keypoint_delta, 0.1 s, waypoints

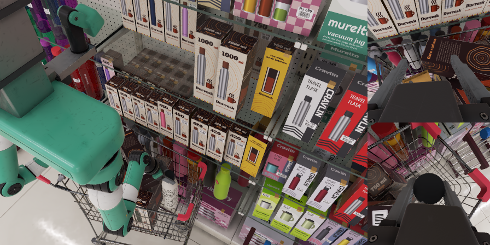R -60 1198 672, 45 88 18, 37 0 -93, 47. L -352 1153 866, 52 60 61, 76 0 -65, 80. Camera 2132, 0 77 63, 100 0 0

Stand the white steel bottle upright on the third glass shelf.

R498494502504499492497500510 L500499500
